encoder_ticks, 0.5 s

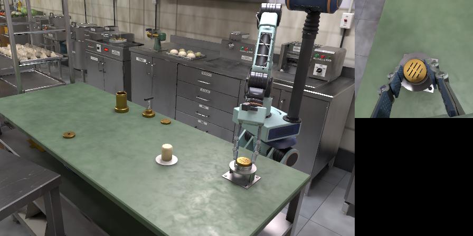R joints -43 13 3 121 -3 16 3, 402 377 92, 35 35 -87, 71 -70 0, 50. Torso joints 295. Base. Camera 1075 1136 644, -42 -82 -39, -90 44 4
1563,2195,2084,3424,2012,2233,2080,50,295,0,0,2048

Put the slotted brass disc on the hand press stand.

1561,2199,2082,3425,2009,2228,2083,69,295,0,0,2048
